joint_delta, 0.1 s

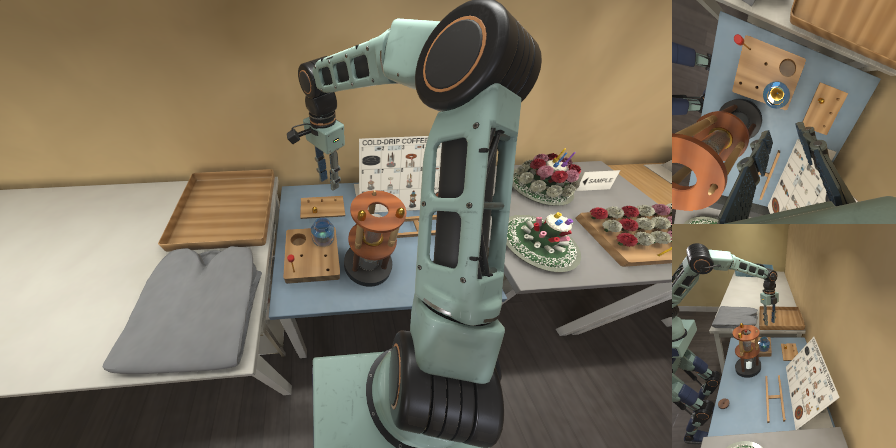R joints 14 38 41 84 -30 68 87, 575 107 293, 3 -6 -100, 82 58 -1, 44. Torso joints 351. Base. Camera -3 129 763, 64 -5 -76, -8 -100 0

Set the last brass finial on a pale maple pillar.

R449579488413446508495500 B500500500
